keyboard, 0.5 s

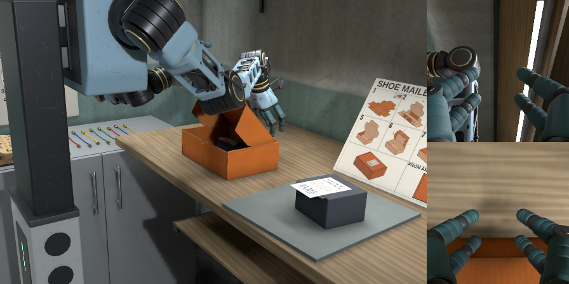R 182 404 1412, 29 94 18, 53 0 -84, 43, tips 19 -29 131, 19 30 131, -19 29 131, -19 -30 131. L -15 170 1308, 79 -36 50, -31 -93 -19, 43, tips 19 29 131, 19 -30 131, -19 -30 131, -19 29 131. Base. Camera 1376, 0 31 95, 100 -1 0

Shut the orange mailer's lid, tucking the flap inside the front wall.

R> a5 f9 s3 L> d1 f31 x1
